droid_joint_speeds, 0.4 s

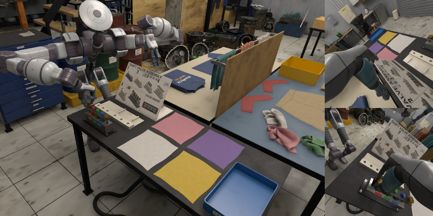R joints 140 63 -103 105 131 -75 -71, 642 -259 135, 0 0 -100, -28 96 0, 12, tips 21 36 153, 24 81 155, 9 55 88. L joints 138 57 -68 124 80 -99 64, 637 193 344, 0 0 -100, -100 0 0, 119, tips 22 14 152, 30 -130 154, 6 -130 154. Torso joints 285. Base. Camera 1962 -606 941, -69 48 -53, 54 84 5

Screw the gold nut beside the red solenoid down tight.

[0.00, 0.00, 0.00, 0.00, 0.00, 0.00, 0.00, 0.93, -0.046, 0.017, 0.001, 0.040, -0.013, 0.000, 0.000, 0.000, 0.000, 0.00, 0.00, 0.00, 0.00, 0.00, 0.00, 0.00, 0.00, 0.000, 0.000, 0.000, 0.000, 0.000, 0.000, 0.000, 0.000, 0.000, 0.000, 0.000, 0.000, 0.000]
